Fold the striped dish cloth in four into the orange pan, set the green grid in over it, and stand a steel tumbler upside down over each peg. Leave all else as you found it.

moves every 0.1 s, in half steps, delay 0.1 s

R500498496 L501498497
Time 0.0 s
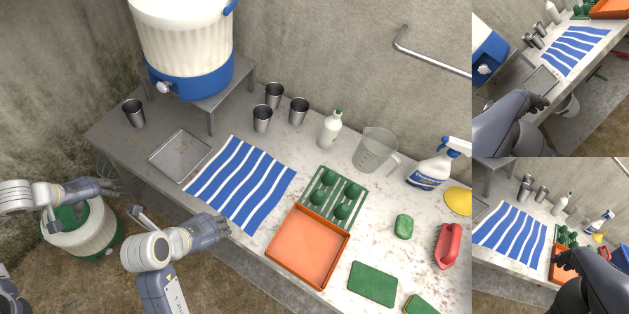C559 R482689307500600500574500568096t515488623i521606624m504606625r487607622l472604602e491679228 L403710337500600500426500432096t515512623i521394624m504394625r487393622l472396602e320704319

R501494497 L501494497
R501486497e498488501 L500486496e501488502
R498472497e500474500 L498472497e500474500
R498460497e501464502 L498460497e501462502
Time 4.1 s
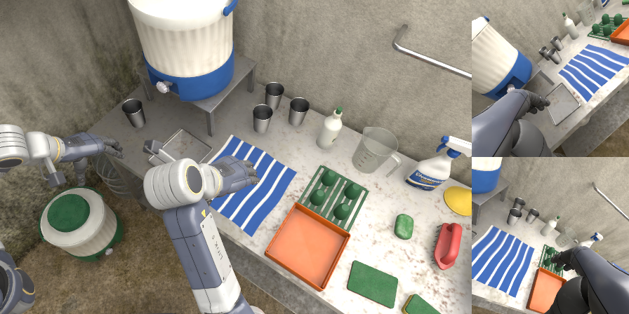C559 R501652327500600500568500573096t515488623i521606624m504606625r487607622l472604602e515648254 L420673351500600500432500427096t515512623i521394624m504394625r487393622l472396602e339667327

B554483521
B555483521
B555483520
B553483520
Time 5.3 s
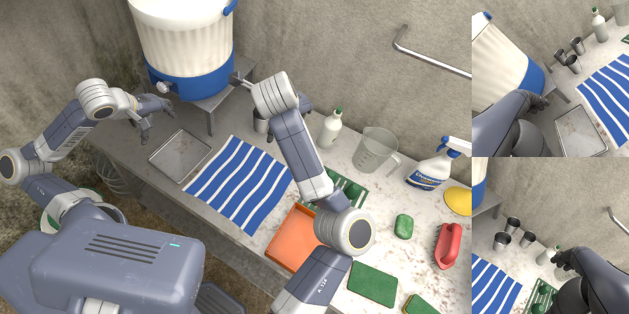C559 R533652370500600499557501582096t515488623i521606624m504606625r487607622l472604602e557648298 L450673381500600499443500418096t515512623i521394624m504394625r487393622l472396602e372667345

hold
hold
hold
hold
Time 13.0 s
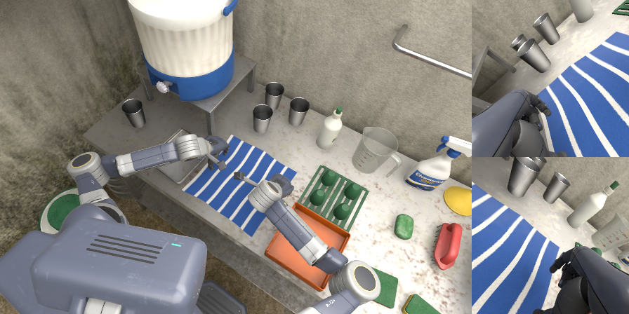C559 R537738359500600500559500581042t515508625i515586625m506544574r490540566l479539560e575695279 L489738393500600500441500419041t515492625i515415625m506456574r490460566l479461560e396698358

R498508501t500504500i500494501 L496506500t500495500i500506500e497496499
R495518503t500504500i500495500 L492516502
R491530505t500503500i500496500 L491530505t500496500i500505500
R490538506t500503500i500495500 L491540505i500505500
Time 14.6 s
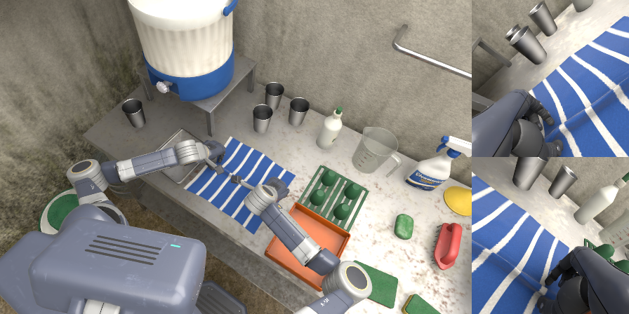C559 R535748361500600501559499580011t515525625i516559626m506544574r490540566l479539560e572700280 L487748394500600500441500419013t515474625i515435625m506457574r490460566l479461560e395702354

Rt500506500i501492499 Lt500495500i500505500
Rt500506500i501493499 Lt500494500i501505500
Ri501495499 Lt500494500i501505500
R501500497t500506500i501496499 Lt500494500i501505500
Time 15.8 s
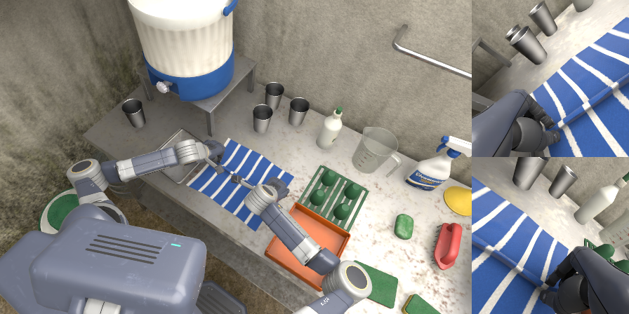C559 R535747361500600500560500580000t515535625i517549625m506544571r490540563l479539557e572700280 L487747395500600500441500419000t515462625i516448626m506456573r490460565l479461559e395702355

R507454508t501518494i503484493m500500497r500500497l501501498e507472512 L509454507t502481494i503516494m500500497r500500497e508472521
R514434515t501517495i503485494m500500497r500500497l501500498 L514434515m500500497r500500497l501500497e516464528
R522422526m500500497r500500497l500500498 L521422527t501480494m500500497r500500497e528458535
R529416537t501516495i503485494m500500497r500500497l500500498 L529416537m500500497r500500497l501499498e535450540
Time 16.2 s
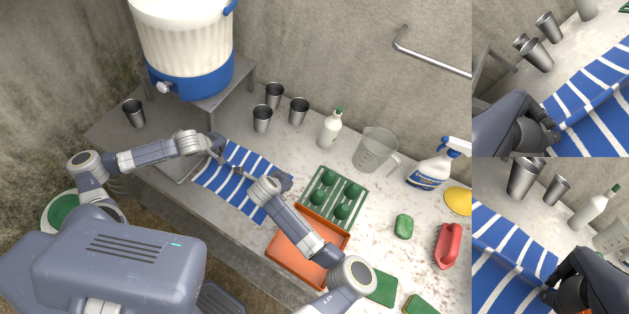C559 R537736364500600500560500580000t515536625i517550625m506544568r490540561l479540555e573694282 L489736397500600500441500419000t516462626i519449626m506456570r490460562l479461556e397697358

R533414543m500500497l500500498 L535414544m500500497r500500497l500500498e542444540
R536416546t501515495m500500497r500501498l500501498 L537416548m500500497l500500498e549446536
R536420546 L536420546m500500497r500499497l500500498e551450530
R534426542i503486494m500501498l500501499 L533426541m500500497l500499498e548452525
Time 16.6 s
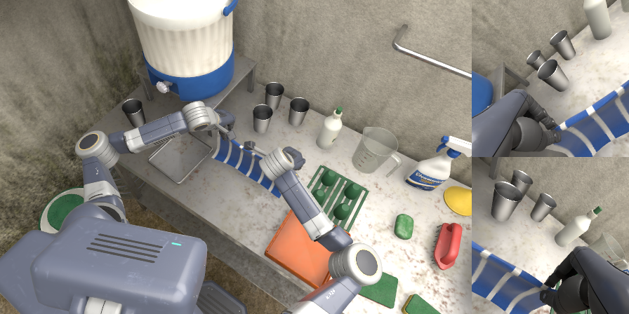C559 R545718374500600500559500580000t515536625i517550625m506544564r490540558l479540552e573683288 L497718408500600500441500419000t516462626i519449626m506456566r490460559l479460553e406685367

R525446530r499501499l500501499 L525446530m500499498
R515466517 L515466517m500499498r499499499l500499499
R507482508r500501499l500501499 L506482506t500481494l500499499
Rr500502499 Lr500498499
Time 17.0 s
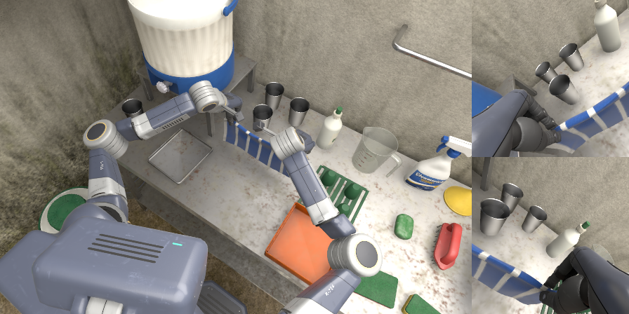C559 R549707381500600500559500580000t515535625i517548625m506545563r490541557l478541551e571676292 L502707414500600500441500419000t516462626i519449626m506455563r490459557l478459552e413677371

hold
hold
hold
hold
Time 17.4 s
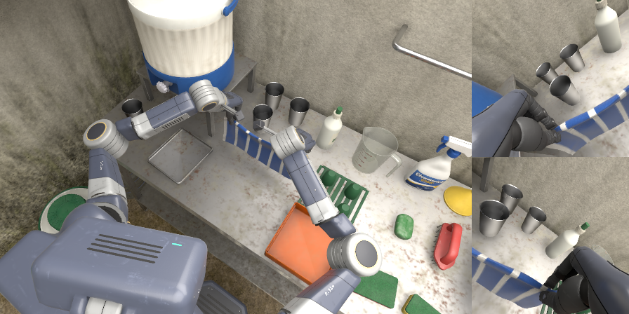C559 R549707381500600500559500580000t515535625i517548625m506545563r490543556l478542551e570676292 L502707414500600500441500419000t516462626i519449626m506455563r490457556l478459551e414677371

L501500497
R500500496
hold
hold
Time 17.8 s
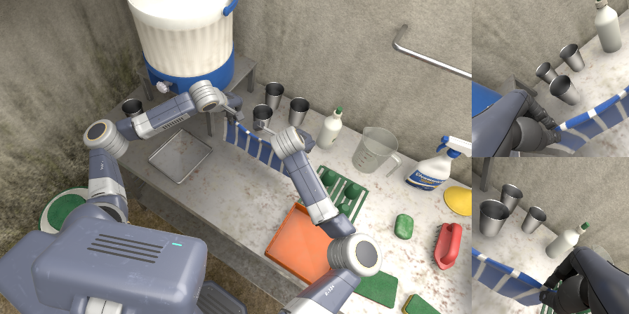C559 R549707381500600500559500580000t515535625i517548625m506545563r490543556l478542551e571676292 L502707415500600500441500419000t516462626i519449626m506455563r490457556l478459551e414677371

R501500497
hold
hold
hold
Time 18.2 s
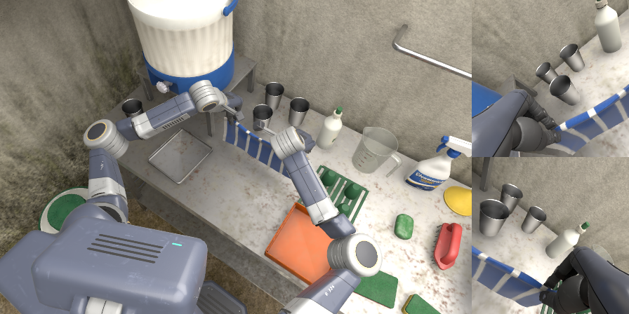C559 R549707381500600500559500580000t515535625i517548625m506545563r490543556l478542551e571676292 L502707415500600500441500419000t516462626i519449626m506455563r490457556l478459551e414677371

hold
R494504490 L494506490
R487512478 L485514479
R476526463 L474524464
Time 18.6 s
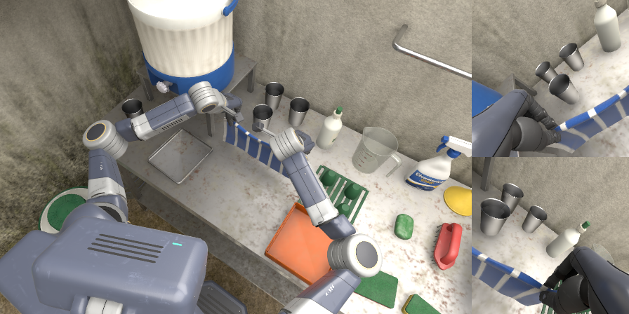C559 R548709379500600500560500580000t515535625i517548625m506545563r490543556l478542551e571677291 L501709413500600500441500419000t516462626i519449626m506455563r490457556l478459551e411678370

R464536451 L466534450
R461544446e510528482 L463542445e456532477
R461548446e509528481 L461548446e454530474
R464552447e506532483 L462550448e458534472
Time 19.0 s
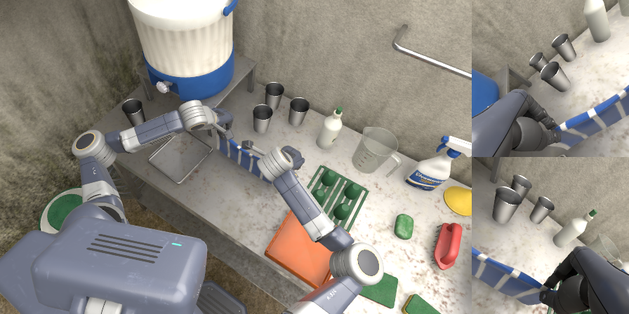C559 R541717369500600501559499580000t515535625i517548625m506545563r490543556l478542551e573682288 L494717403500600500441500419000t516462626i519449626m506455563r490457556l478459551e404684367

R466552450 L466552450e461538470
R467552452 L467552452e465536468
R466552450 L467552452e462536464
R466552450498498501500 L466552450e465536460
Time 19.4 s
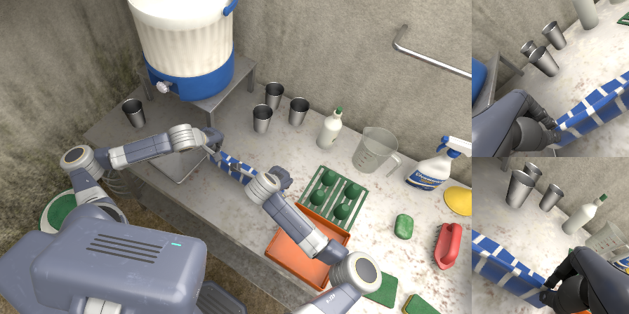C559 R533729359500600501560499580000t515535625i517548625m506545563r490543556l478542551e574689284 L486729392500600500441500419000t516462626i519449626m506455563r490457556l478459551e394692359

R467552452 L467552452e466536458
R469550456 L469548456e467532457
R471544459 L471544459e471526459
R479532468 L479534468
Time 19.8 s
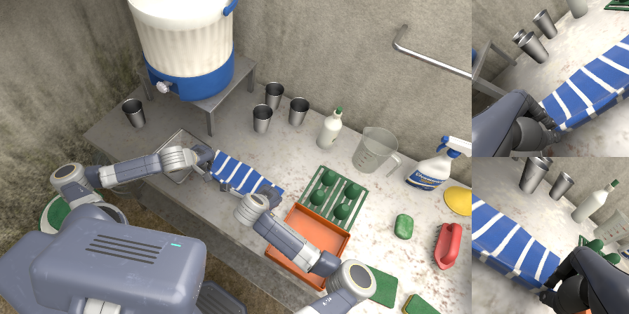C559 R525742348500600500559500581000t515535625i517548625m506545563r490543556l478542551e573698280 L478742381500600500441500419000t516462626i519449626m506455563r490457556l478459551e384701347

R488520479 L486520480
R496508489 L494508490
R500502496
hold
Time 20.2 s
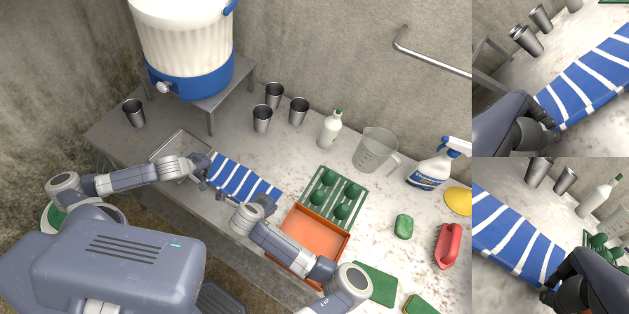C559 R523745345500600500559500581000t515535625i517548625m506545563r490543556l478542551e572700279 L476745379500600500441500419000t516462626i519449626m506455563r490457556l478459551e383703344

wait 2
Ri502488495 Lt500482494i500514494
Rt500506498i500499500m500499503r500499502l500499501 Lt500493498i499503499m500500503r500501502l500501501
Rt499488500i496521503m500499506r500499504l501499503 Lt500514500i498482501m500501506r500502506l501501503
Rt499475499i495533502m500498508r500497507l501497506 Lt501526499i498470500m500501510l501502507
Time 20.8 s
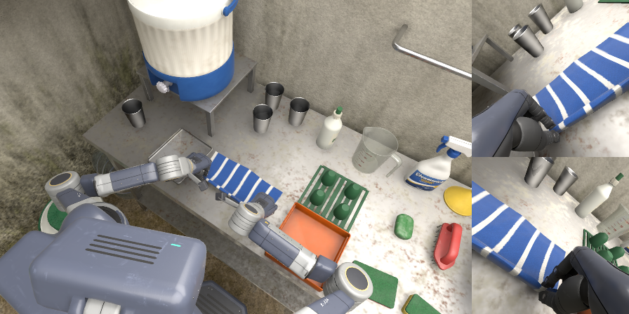C559 R523745345500600500559500581000t516534625i521547625m506545563r490543556l478542551e572700279 L476745379500600500441500419000t514461626i516447626m506455563r490458556l478459551e383703344

Rt500474499i497535499m500499508r500498508l501498507 Lt501526499i498473499m500501508l500501505
Ri499521497m500500506r500499505 Lt500520498i499481498m500500505r500500502
Rr500500502 Li500492499m500500502r500500502l500500502
Rt500498500r500500501l500500501
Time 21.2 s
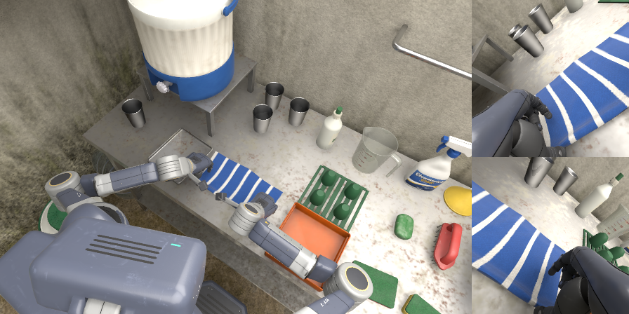C559 R523745345500600500559500581038t515510624i515583626m506543573r490540565l479539558e572700279 L476745379500600500441500419034t515487625i515419625m506457573r490459562l478461557e383702344

Lr500500502
Lr500500502l500500501
hold
Lr500500502
R499496498 L500496496
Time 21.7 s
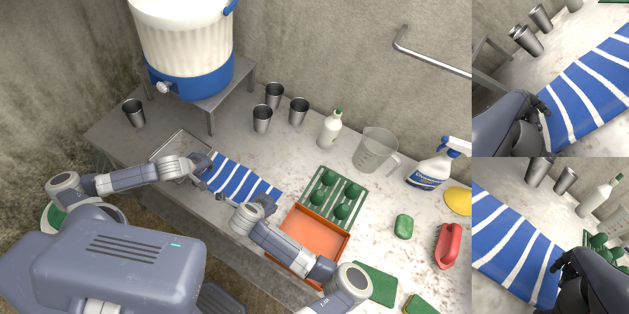C559 R523745345500600500559500581042t515508624i515585625m506543574r490540566l479539559e572700279 L476745379500600500441500419041t515492624i515415625m506457574r490459565l478461559e383702344

R498482497 L499482494
R494468497500498500500 L500468496500502500500
R480462505500488500500 L507460496500512500500
R466466518500474500500 L520460495497526499500
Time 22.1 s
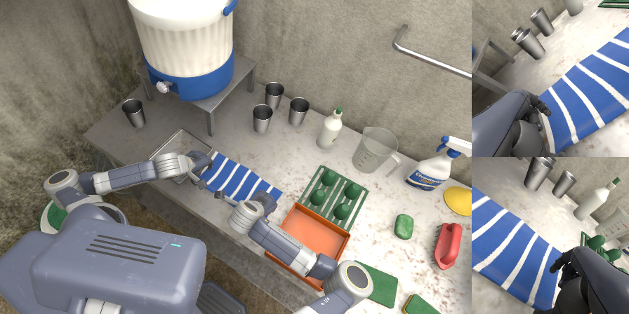C559 R522740345500600500557500582042t515508624i515585625m506543574r490540566l479539559e572699280 L476740378500600500439500421041t515492624i515415625m506457574r490459566l478461559e383701345

R456480531500456500500e500476519 L538476498497546499500
R451496538500440500500e503480510 L553492503497562499500
R459502533500432500500e511484496 L561500505496570500500
R469504526503428501500e517486485 L564504506495572499500
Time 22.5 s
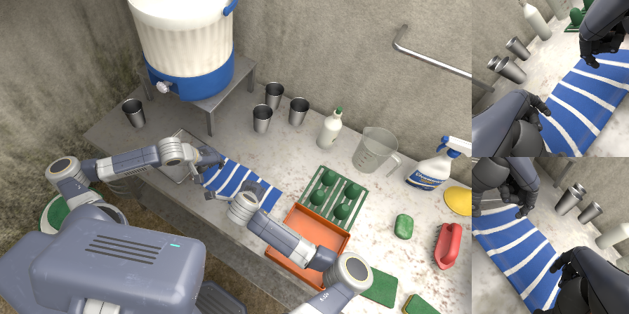C559 R512737353500600499523501597042t515508624i515585625m506543574r490540566l479539559e572695284 L485736379499600497414498449041t515492624i515415625m506457574r490459566l478461559e385694352

R475506520501426502500e519486484 L566506505496572498500
R476504519501426502500e514486492 L564506506496574498500
R476504519501426502500e506490499 L563506504495574499500
R476504519501426502500e496492509 L563506504496574498500
